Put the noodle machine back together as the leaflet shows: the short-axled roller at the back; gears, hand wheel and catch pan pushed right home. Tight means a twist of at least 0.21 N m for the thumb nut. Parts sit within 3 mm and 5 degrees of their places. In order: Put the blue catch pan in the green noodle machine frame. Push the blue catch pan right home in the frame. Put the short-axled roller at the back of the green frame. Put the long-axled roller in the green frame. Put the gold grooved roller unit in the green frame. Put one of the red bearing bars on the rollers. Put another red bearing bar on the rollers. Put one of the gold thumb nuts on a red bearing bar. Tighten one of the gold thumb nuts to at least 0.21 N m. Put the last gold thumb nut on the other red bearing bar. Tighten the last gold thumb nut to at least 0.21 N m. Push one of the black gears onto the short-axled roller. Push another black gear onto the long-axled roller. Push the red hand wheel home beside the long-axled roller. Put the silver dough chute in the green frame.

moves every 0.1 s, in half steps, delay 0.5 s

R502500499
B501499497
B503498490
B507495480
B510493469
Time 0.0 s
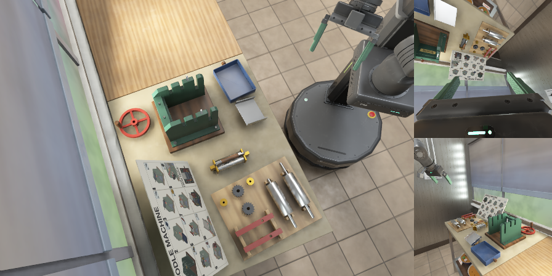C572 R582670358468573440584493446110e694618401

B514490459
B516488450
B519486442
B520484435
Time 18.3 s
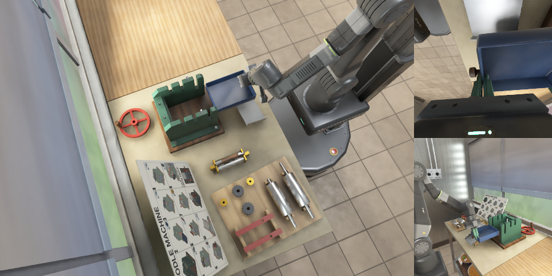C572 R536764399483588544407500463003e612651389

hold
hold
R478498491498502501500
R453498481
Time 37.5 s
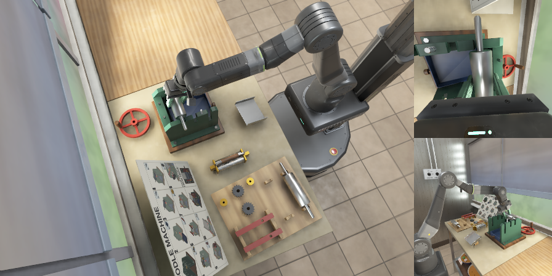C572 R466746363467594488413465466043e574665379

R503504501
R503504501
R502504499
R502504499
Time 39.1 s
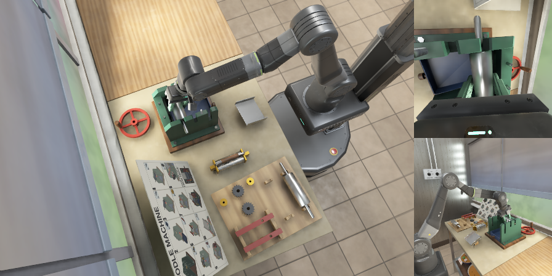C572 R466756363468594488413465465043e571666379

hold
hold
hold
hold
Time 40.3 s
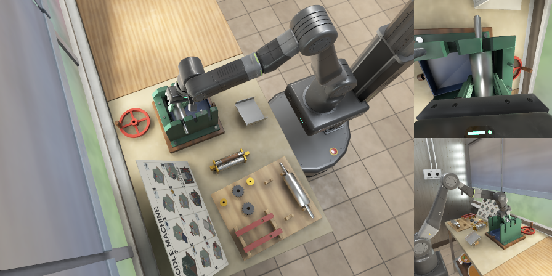C572 R466756363467594488413465466049e571666378

hold
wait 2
R515466504
R528434507500500500507
R540416505
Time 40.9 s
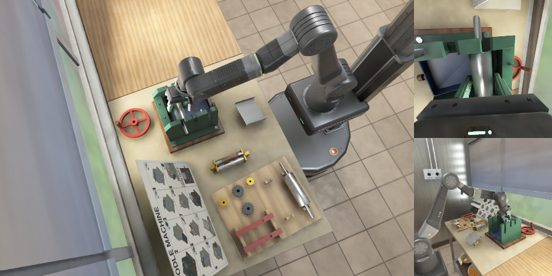C572 R466757363467594488413465466051e571666378

R550420498
R562418490499498498500
R571416486
R576420474501498497500
R578428460
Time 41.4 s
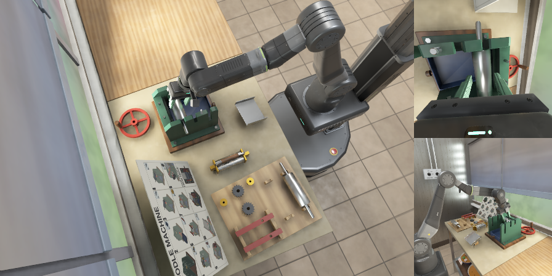C572 R470748364467594488413465466051e575664380

R576438446502498499500
R576446437500496500500
R573456431499496498500
R566464430
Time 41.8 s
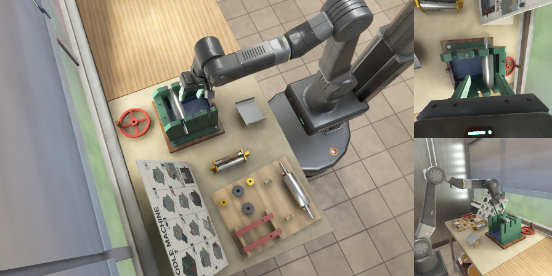C572 R483730361468594487413465465058e590657383

R551474444501498497500
R537482458
R529488464499498498500
R534488459
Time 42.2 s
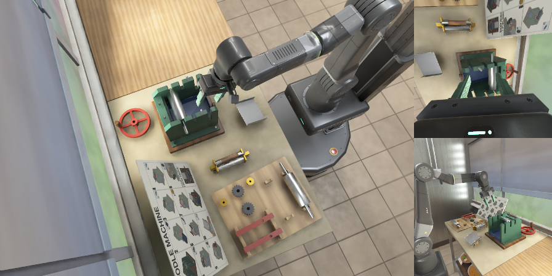C572 R499717349468594487413466463058e604653384

R549490445500498500500
R566494430500496500500
R580506426
R583518429499498498500
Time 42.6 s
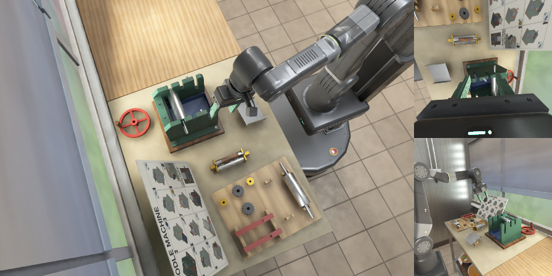C572 R510712338470594488413467462058e611652385

R585530437499498498500
R584542444499498498500
R583554451
R581562456499498498500
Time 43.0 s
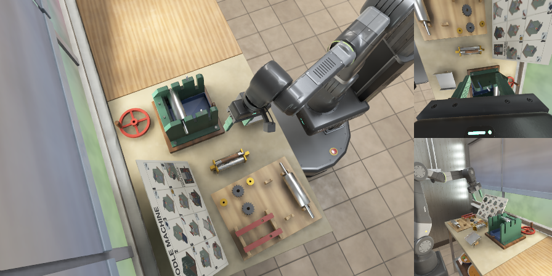C572 R521711325470594487414467460058e614651385

R580568464
R578572469
R577576472499498498500
R575580475
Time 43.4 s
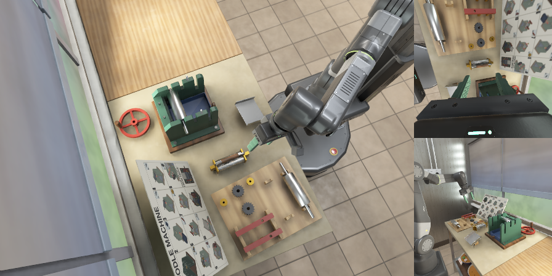C572 R539719312470595487414468460058e619651386

R575580475
R575578475
R575580477
R571580477
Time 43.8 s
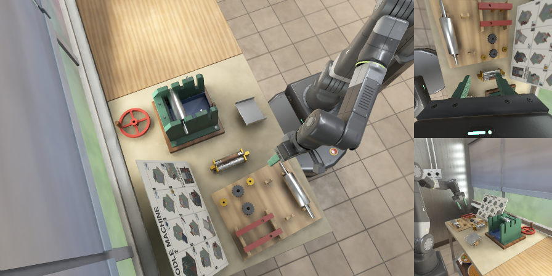C572 R557734304471595487415468459058e621651386

R554574478
R534566483499498498500
R514550491
R500532496
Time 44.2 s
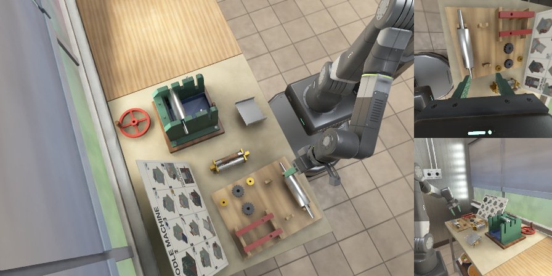C572 R573751298471595487415468459058e622651381

R496514500
hold
hold
hold
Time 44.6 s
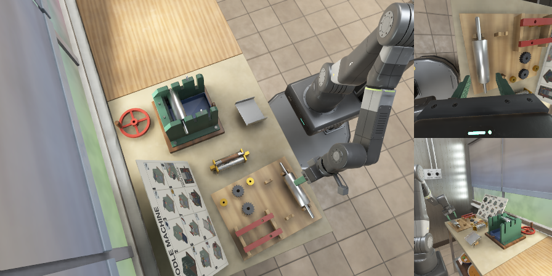C572 R583765294471595486415468458058e623653371

hold
hold
R498500501
R496500502
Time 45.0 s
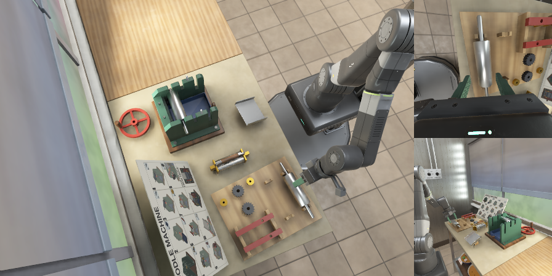C572 R583770294472595486415469458058e622654367

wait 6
R498516487
R496534473500498500500
R495540471
R494534483
R492530493498500501500
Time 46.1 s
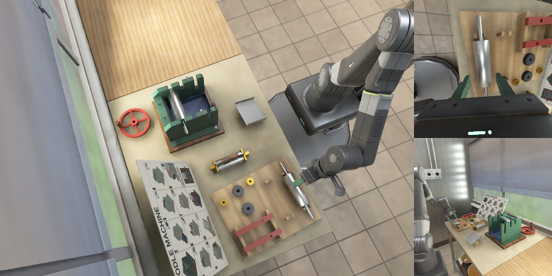C572 R582770294472595486415469458058e622654367

R492526497
R493522499
R495516498
R497508499
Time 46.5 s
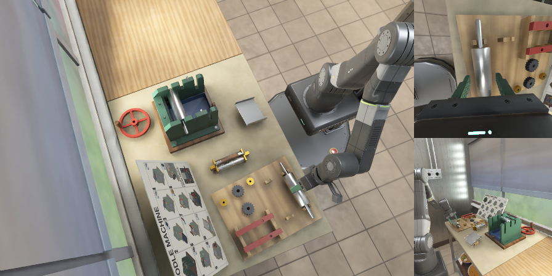C572 R582776289472595486415469457058e621656360

hold
hold
R499498503500500500460
R499498503500500500460
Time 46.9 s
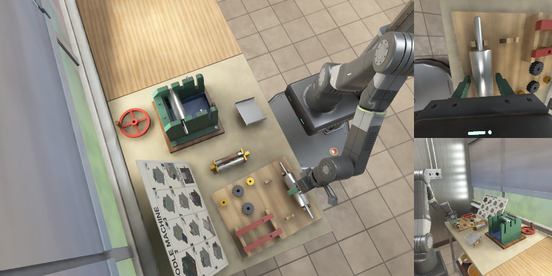C572 R580782288472595486415468457058e620658354

R499498503500500500460
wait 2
R500500500500500500460
R500500500500500500490
R500500500500500500490
R500500500500500500490
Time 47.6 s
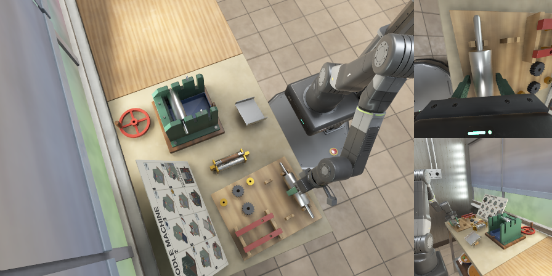C572 R580783288471595486415468457054e619659353

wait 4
R498468501
R492438502
R478414504497500504500
R462406505
R449400505496502506500
R439400507495502509500
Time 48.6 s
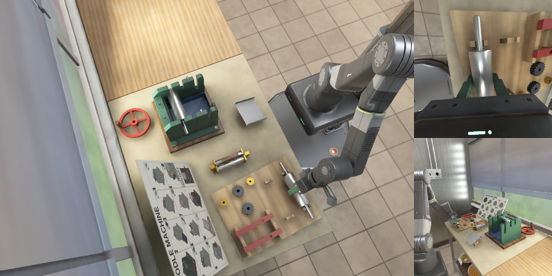C572 R580782288472595486415468457043e619659353

R430406516495502509500
R424414526495502509500
R419422535495502509500
R416430543496502511500
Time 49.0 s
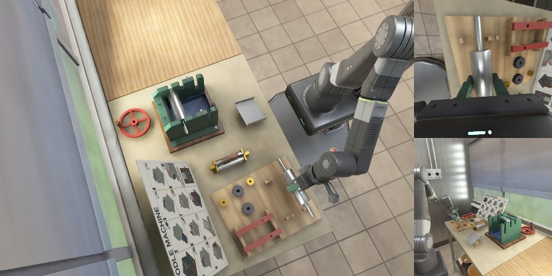C572 R574765288470594485416467458043e620655363

R413436551496502511500
R413442553496502511500
R412446558494502512500
R412452558494502512500
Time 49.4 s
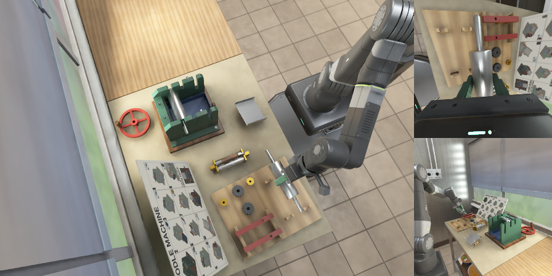C572 R558747292465592483417461460043e619653373

R423460553495504509500
R437466544497502508500
R455472535499502507500
R463476529498502505500
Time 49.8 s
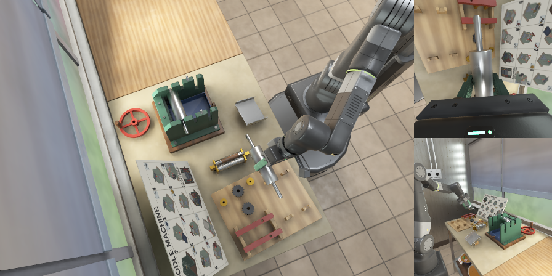C572 R540735302458589481420454462043e618652380

R452474534496502506500
R437470548495502509500
R425468561495502509500
R419466566496502511500
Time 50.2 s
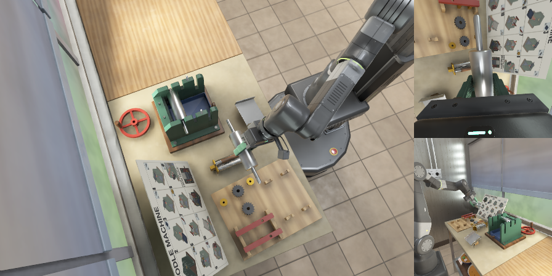C572 R524728312453586479422449464043e617651384

R414468570496502511500
R416472574496502511500
R420480579496504511500
R424490581496504511500
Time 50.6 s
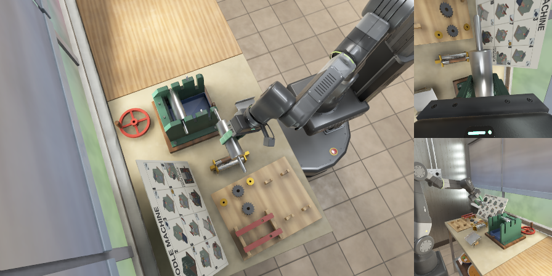C572 R514724319450584478423445466043e615651384

R433508586496502511500
R445524589495502509500
R465544588497502508500
R480560583
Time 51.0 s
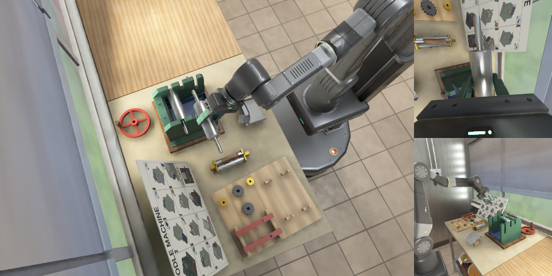C572 R493718336444579476427439469043e610652385

R488566568500502504500
R493560550
R500546527
R504526509
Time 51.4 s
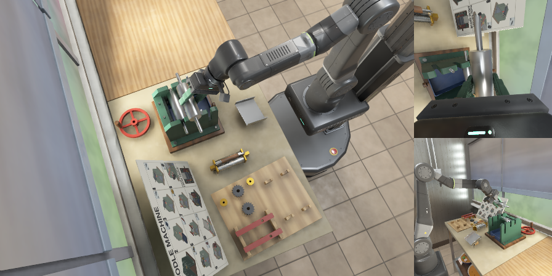C572 R479722354438575475431434473043e604653386

R504510500
hold
hold
hold
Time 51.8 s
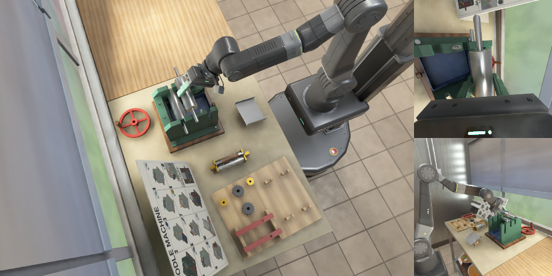C572 R476735366437573475432432473043e598654387

hold
hold
R506492499
hold
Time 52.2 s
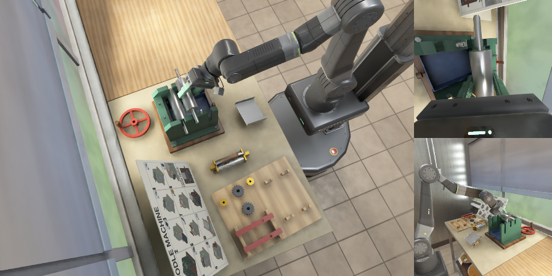C572 R476740367437573475432432473043e596655387

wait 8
R502496499499500503500
R502502499
R503506501
R503504501
R504504500
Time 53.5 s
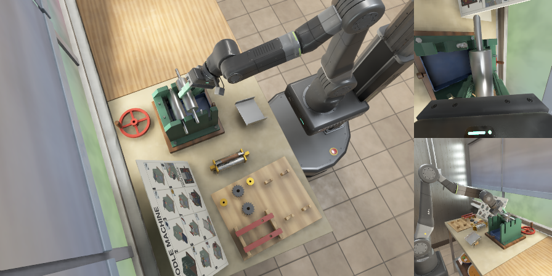C572 R476739367437573475432432473043e597655387

R504504500
R503504501
R503504501
R503506501
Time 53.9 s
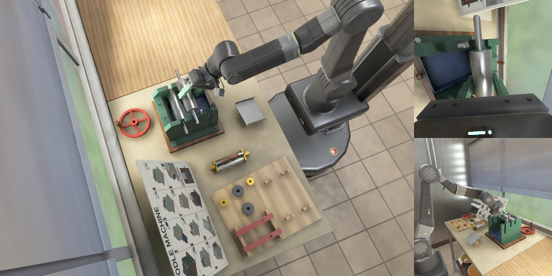C572 R476741367436573475432432473043e596655387

R504506500
R504506500
R503504501
R503504501
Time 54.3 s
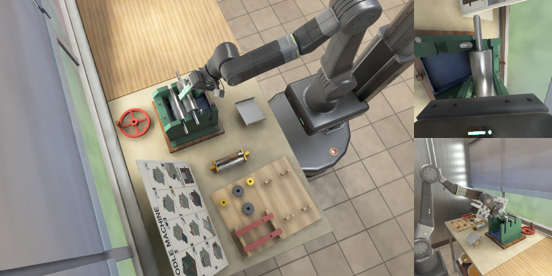C572 R476743367436573475432432473043e595655387

R503504501
R503506501
R503506501
R504506500
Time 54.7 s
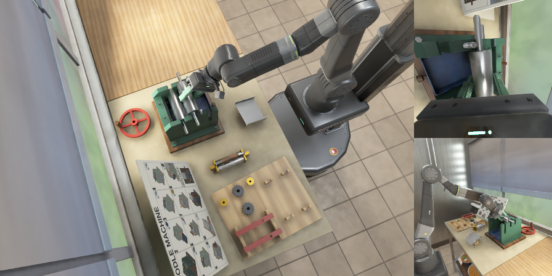C572 R476746367436573475432432473043e594655386

R504504498
R502504499
R503504501
R504506503
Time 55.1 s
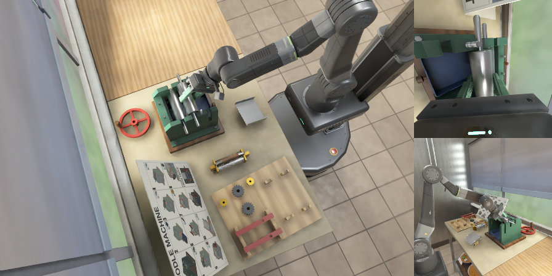C572 R476748367436573475432432473043e593656386

R504506500
R503506501
R503504501
R503504501
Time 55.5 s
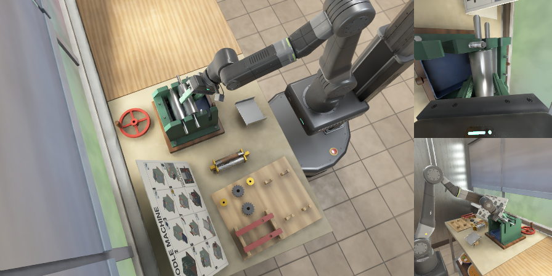C572 R476751367436573475432432473043e591656386

R504504498
R504506498
R503504501
R503504501
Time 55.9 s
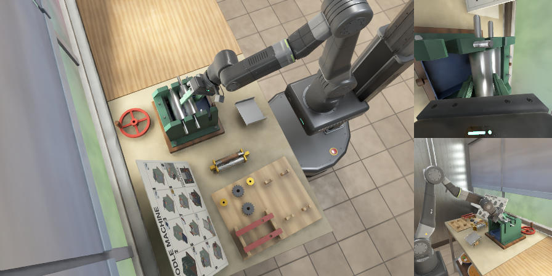C572 R476753367436573475432432473043e590657385

R503506501
hold
R503496501500500500500
hold
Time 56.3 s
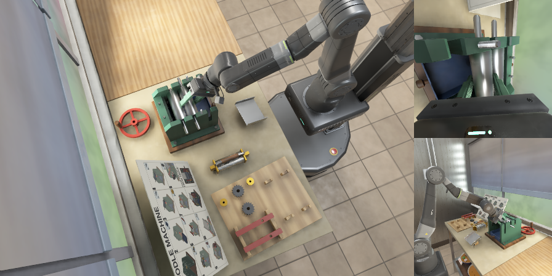C572 R476755367436573475432432473043e589657385

hold
hold
hold
hold
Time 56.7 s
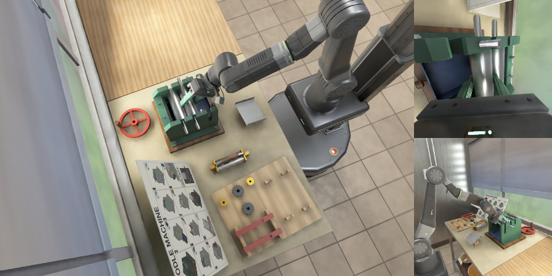C572 R476756367435572475433431474043e588657385

R503494501
hold
hold
hold
hold
R502498499500500500510
R502498499500500500507
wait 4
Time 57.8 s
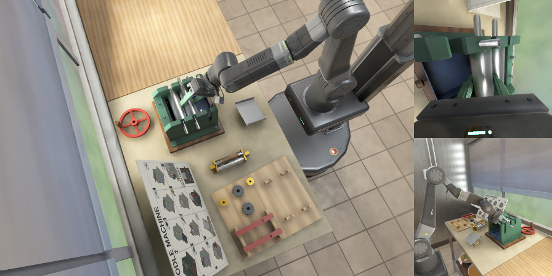C572 R476756367436573475432431474043e588657385

hold
hold
hold
R524474508
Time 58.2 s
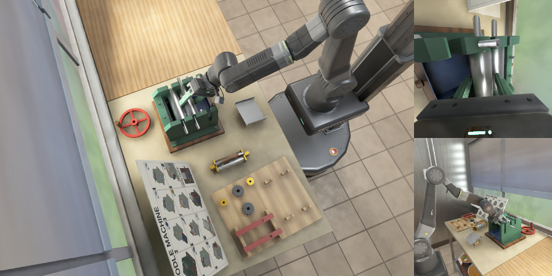C572 R476756367436573475432431474053e588657385

R546448513499502498486
R557432503495508494500
R551434486490514485500
R543440470485518478500
R535446458482520476500
R531450454482522476500
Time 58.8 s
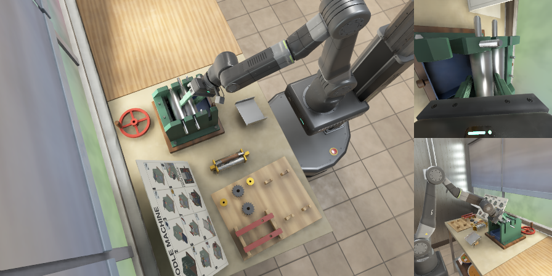C572 R478754368436573475432431473050e591656386

R531454454482524476500
R533460458483524475500
R532468460483524475500
R532480460483524475500
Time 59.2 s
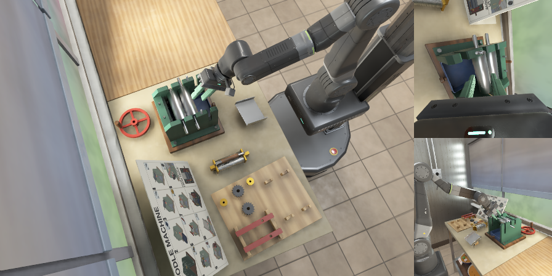C572 R489740365441577476424437485036e605652389

R533490462485524474500
R534502466488524475500
R532512469490524478500
R525514479492518484500
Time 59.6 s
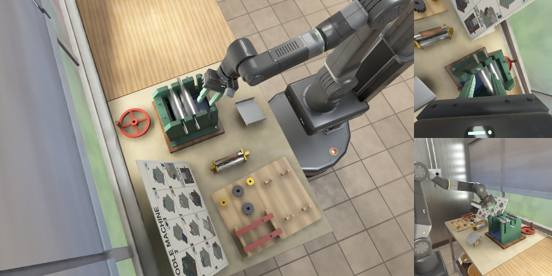C572 R494731357450583475414449504036e610652389

R520514486496514487500
R521522483495516485500
R525530479495522480500
R529536473494526478500
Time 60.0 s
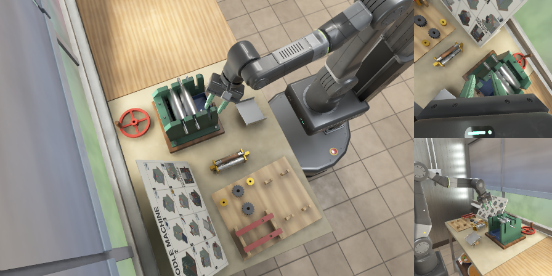C572 R502728348463589473409470528036e610652388

R529536468496528478500
R526538467498530477500
R524536466500530478500
R522536467500530478500
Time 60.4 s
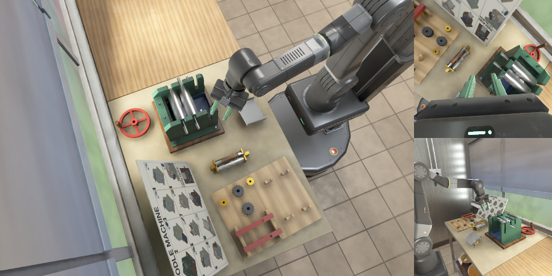C572 R507732344470592474411482541036e609652386

R521534465500532478500
R518534464503532479500
R518534464505530478500
R516534464503532479500
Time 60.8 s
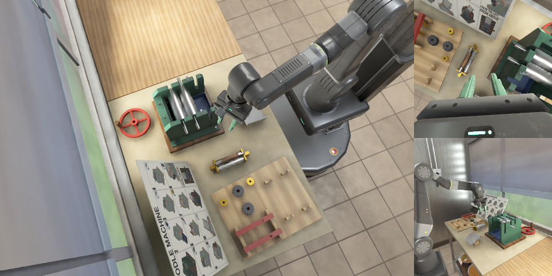C572 R512739338479595476418496557036e606653383

R516536464503532479500
R517542465504528480500
R514546469502522486500
R509540482500512491500
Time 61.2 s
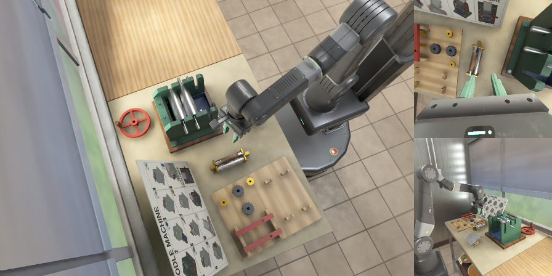C572 R517748329491598482437509577036e600655377

R505528493
R504512498500500500500
R503502501
hold
